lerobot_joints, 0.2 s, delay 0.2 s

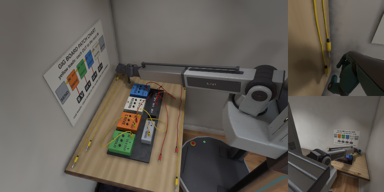R joints 13 73 290 -64 -25 9, 902 -297 47, 13 -80 -59, 99 14 4, 10, tips 18 28 104, 18 68 105, 6 36 87, -8 31 78, -18 32 70. Torso joints 695. Base. Camera 348 688 902, 25 -65 -72, -94 -34 -1
{"j1.pos": 12.8, "j2.pos": 72.6, "j3.pos": 289.8, "j4.pos": -63.8, "j5.pos": -25.1, "j6.pos": 9.0, "grip.pos": 10, "thumb_x.pos": 17.8, "thumb_y.pos": 27.6, "thumb_z.pos": 103.6, "index_x.pos": 17.6, "index_y.pos": 68.0, "index_z.pos": 105.1, "middle_x.pos": 6.3, "middle_y.pos": 36.2, "middle_z.pos": 86.9, "ring_x.pos": -8.3, "ring_y.pos": 31.0, "ring_z.pos": 78.2, "little_x.pos": -18.0, "little_y.pos": 32.3, "little_z.pos": 70.3, "t1.pos": 694.6, "forward.pos": 0.0, "left.pos": 0.0, "turn_left.pos": 0.0}

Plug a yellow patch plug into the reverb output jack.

{"j1.pos": 12.7, "j2.pos": 71.6, "j3.pos": 302.4, "j4.pos": -66.2, "j5.pos": -26.3, "j6.pos": 9.9, "grip.pos": 10, "thumb_x.pos": 17.8, "thumb_y.pos": 27.5, "thumb_z.pos": 103.6, "index_x.pos": 17.1, "index_y.pos": 68.0, "index_z.pos": 104.8, "middle_x.pos": 6.1, "middle_y.pos": 36.1, "middle_z.pos": 86.1, "ring_x.pos": -8.3, "ring_y.pos": 30.9, "ring_z.pos": 77.5, "little_x.pos": -17.6, "little_y.pos": 32.8, "little_z.pos": 70.8, "t1.pos": 694.6, "forward.pos": 0.1, "left.pos": -0.2, "turn_left.pos": 0.0}
